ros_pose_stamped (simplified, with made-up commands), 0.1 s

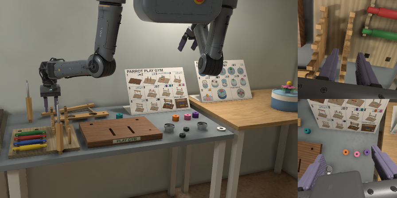R 408 -257 435, 47 17 -87, 34 -94 0, 94. L 360 494 136, 0 0 -100, -4 100 0, 36. Base. Camera -1145 481 615, 91 -30 -28, -31 -95 3
right_pose: {position: {x: 0.4083, y: -0.2567, z: 0.4349}, orientation: {x: -0.951, y: -0.168, z: -0.255, w: 0.044}}
right_gripper: {position: 0.0940}
left_pose: {position: {x: 0.3595, y: 0.4938, z: 0.1363}, orientation: {x: 0.019, y: -1.000, z: -0.001, w: 0.002}}
left_gripper: {position: 0.0359}
base: {forward: 0.0000, left: 0.0000, turn_left: 0.000}

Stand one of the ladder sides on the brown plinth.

right_pose: {position: {x: 0.4085, y: -0.2567, z: 0.4349}, orientation: {x: -0.951, y: -0.168, z: -0.255, w: 0.044}}
left_pose: {position: {x: 0.3602, y: 0.4930, z: 0.1241}, orientation: {x: 0.019, y: -1.000, z: -0.001, w: 0.002}}
base: {forward: 0.0000, left: -0.0001, turn_left: 0.000}
